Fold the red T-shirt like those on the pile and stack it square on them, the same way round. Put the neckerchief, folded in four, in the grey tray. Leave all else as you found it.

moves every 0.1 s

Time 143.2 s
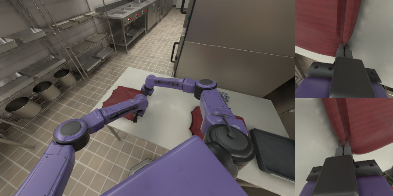C552 R495669384475596509410473535009e572589333 L479669338476597509590526465008e437587277 E472552

L499504501
hold
L499503501
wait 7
R500497501500500499500 L498498501
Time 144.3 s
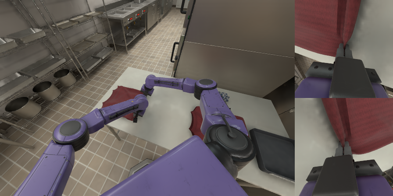C552 R495669384475596509410474535009e573589332 L479668338476596510590526465008e437587277 E472552

R498490502 L495490502
R496479503 L492480504
R494472504500499499500 L489472504
R492465504 L488467504e486483500
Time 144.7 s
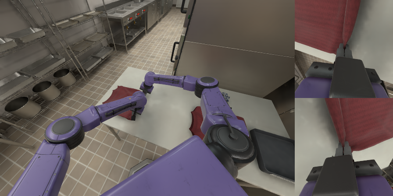C552 R494662384476597509410474534008e573586332 L476661338476597509590526465007e434583276 E472552

R491464504 L488465503e487482500
R488464504e494489503 L487465504499499500500e488484499
R487465505e493490503 L486466505
R486466505e490490504 L486466506
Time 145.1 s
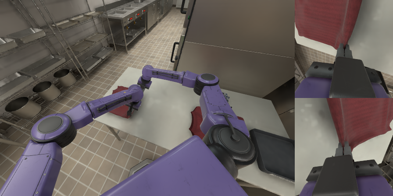C552 R490650386476597509409475534008e571582333 L472650340476597509591525466007e429577276 E472552

R486466506e489488504 L486466506
R486466505e486488505 L486466505
R486466505e487487504 L486466504
R486465505e487488503 L487466504
